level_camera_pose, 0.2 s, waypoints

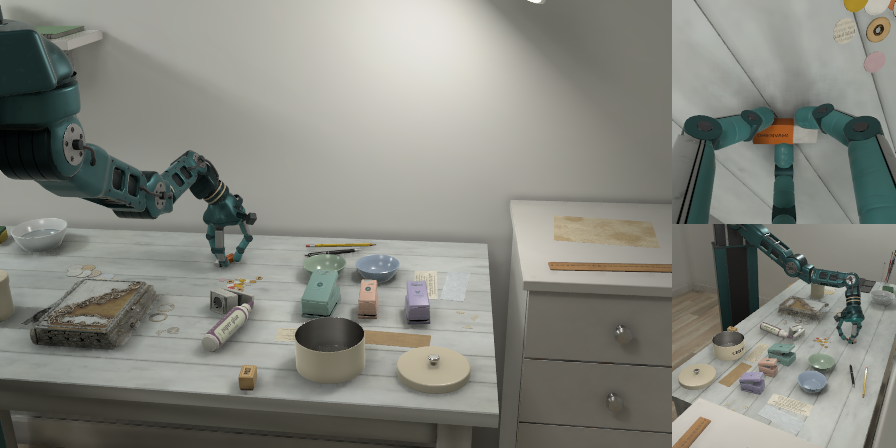R -277 733 1637, 0 100 0, -93 0 -35, 26, tips 0 -20 152, 17 10 152, -21 12 153. Camera 749, -1 37 93, 100 3 0
R431683659500600500407500465026t500500500i500500500m500500500

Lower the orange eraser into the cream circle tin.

R431683659500600500407500465006t500511495i486492492m519489491
